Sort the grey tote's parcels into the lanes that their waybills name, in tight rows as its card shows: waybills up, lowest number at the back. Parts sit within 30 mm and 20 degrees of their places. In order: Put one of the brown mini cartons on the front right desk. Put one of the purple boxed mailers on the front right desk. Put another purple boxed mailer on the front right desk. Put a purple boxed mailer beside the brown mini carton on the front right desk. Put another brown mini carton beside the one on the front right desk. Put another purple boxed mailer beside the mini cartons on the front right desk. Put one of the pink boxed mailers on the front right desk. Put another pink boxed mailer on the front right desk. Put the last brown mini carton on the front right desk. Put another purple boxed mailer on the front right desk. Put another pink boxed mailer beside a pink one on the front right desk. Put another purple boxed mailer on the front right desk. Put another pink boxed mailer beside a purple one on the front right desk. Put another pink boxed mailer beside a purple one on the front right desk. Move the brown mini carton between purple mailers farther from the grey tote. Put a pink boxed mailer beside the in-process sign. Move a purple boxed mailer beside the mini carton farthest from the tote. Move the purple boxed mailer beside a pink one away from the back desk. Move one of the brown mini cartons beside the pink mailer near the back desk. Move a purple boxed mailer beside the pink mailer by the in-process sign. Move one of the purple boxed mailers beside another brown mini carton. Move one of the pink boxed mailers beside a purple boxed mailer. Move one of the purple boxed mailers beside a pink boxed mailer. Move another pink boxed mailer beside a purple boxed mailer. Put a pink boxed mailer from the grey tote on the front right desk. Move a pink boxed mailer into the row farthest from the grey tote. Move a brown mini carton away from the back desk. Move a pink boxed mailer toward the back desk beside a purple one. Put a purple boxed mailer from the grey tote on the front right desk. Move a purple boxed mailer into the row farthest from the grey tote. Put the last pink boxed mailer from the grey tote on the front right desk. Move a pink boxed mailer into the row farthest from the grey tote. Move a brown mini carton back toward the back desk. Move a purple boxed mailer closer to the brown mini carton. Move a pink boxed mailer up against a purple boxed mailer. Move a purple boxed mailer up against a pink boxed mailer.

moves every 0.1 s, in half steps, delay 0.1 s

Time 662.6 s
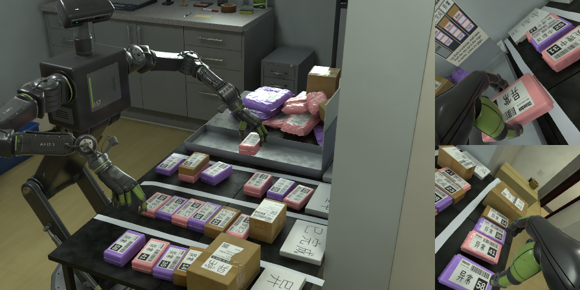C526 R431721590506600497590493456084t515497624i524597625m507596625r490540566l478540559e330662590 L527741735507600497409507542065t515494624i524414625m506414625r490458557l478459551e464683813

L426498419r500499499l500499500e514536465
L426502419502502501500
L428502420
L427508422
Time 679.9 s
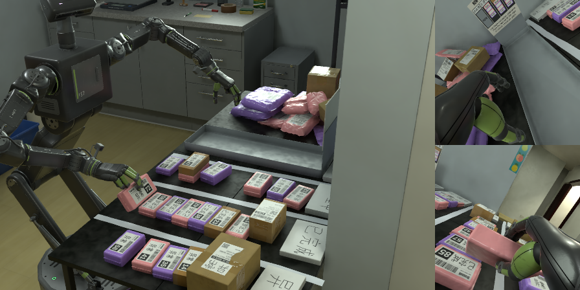C526 R423737636563577492571439465034t515521624i523570625m506570625r490543556l478542551e320674610 L504721798506600497407507537085t515503624i524404625m506403625r490460566l478461559e422653854

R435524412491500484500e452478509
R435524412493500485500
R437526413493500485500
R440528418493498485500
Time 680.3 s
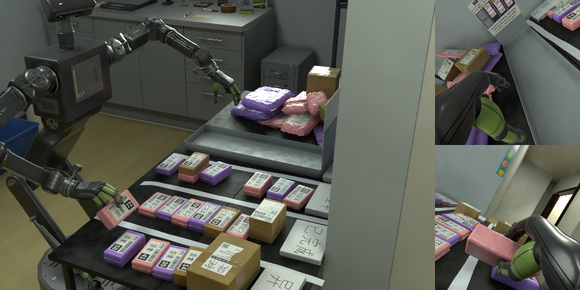C526 R407743614572568488563428469034t515521624i523570625m506570625r490543556l478542551e312670612 L504721798506600497407507537085t515503624i524404625m506403625r490460566l478461559e422653854

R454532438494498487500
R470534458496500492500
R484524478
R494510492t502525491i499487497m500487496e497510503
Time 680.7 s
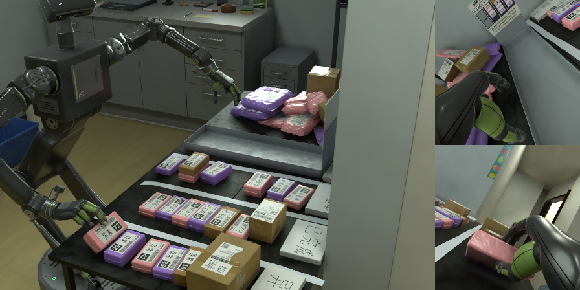C526 R400749605576563486558424472000t517543619i522557622m506558621r490543556l478542551e313673612 L504721798506600497407507537085t515503624i524404625m506403625r490460566l478461559e422653854

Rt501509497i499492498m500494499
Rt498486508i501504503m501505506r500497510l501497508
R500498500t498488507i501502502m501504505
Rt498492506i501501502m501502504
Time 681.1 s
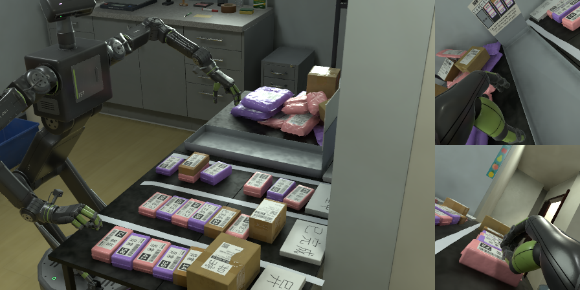C526 R400750604576563486558424472000t516543621i523557624m506555623r490541561l479540555e312674612 L504721798506600497407507537085t515503624i524404625m506403625r490460566l478461559e422653854

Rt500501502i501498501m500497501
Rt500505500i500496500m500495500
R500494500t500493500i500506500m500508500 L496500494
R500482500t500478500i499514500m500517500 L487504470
